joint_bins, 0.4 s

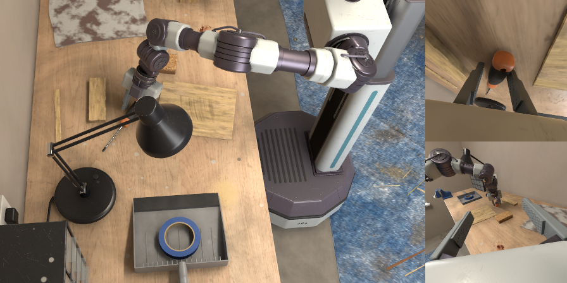R joints -67 74 80 144 -15 14 -93, 400 -226 246, 63 78 -7, 78 -61 14, 104. L joints 110 4 -132 64 -64 11 -152, 692 155 11, 32 24 -92, -82 56 -14, 47. Torso joints 629. Camera 635 1052 1390, -11 -49 -87, -99 10 7

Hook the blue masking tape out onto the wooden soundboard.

128 128 128 128 128 128 128 255 128 127 128 127 128 129 128 20 128
